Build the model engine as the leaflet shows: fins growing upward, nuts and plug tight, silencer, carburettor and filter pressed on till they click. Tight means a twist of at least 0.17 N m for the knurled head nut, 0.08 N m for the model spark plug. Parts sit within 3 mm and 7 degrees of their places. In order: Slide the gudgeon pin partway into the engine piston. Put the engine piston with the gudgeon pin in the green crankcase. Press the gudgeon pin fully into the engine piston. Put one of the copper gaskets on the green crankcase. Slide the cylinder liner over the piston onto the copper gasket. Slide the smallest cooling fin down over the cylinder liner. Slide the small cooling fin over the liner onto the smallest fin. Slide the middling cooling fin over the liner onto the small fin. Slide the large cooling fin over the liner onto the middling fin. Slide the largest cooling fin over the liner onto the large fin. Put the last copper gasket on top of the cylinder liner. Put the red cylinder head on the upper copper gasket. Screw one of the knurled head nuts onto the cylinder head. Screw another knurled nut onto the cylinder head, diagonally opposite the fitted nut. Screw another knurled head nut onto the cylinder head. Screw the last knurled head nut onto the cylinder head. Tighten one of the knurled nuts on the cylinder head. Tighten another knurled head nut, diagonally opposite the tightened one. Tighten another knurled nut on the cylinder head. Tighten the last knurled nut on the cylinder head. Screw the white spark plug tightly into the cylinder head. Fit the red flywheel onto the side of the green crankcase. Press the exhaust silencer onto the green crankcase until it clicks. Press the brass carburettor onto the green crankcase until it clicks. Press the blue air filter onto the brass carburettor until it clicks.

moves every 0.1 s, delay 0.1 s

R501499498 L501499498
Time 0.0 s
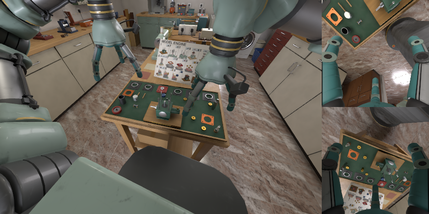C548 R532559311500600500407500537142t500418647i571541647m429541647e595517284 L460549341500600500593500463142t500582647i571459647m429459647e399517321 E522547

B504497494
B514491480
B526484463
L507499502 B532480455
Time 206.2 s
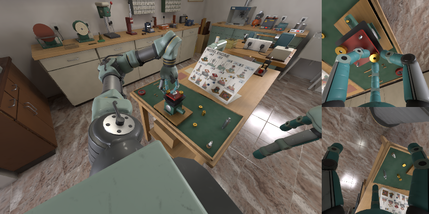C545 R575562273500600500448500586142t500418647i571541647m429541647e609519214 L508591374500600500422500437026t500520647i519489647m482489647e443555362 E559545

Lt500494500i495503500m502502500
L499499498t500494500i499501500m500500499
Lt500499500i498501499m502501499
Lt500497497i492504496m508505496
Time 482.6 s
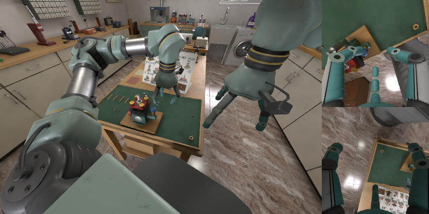C545 R548559302500600500416500555142t500418647i571541647m429541647e603517263 L503580345496600502595504469058t500537647i532481647m468482647e436533348 E533544

L506493499499500498500
hold
hold
hold
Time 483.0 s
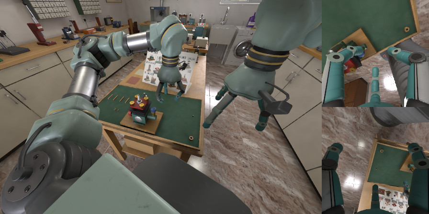C545 R548559302500600500416500555142t500418647i571541647m429541647e603517262 L506576345500600500595500469060t500538647i533481647m467481647e438532348 E533544

hold
hold
hold
hold
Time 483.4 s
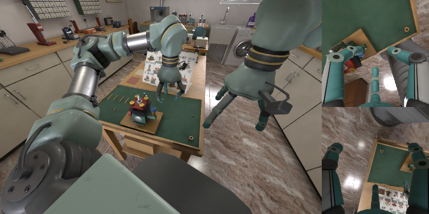C545 R548559302500600500416500555142t500418647i571541647m429541647e604517262 L506576345500600500595500469060t500538647i533481647m467481647e438532348 E533544

hold
hold
hold
hold
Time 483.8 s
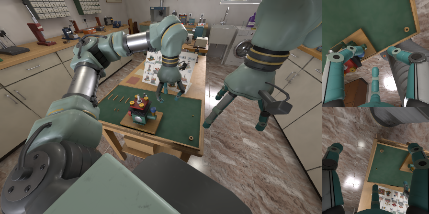C545 R548559302500600500416500555142t500418647i571541647m429541647e603517262 L506576345500600500595500469060t500538647i533481647m467481647e438532348 E533544

done
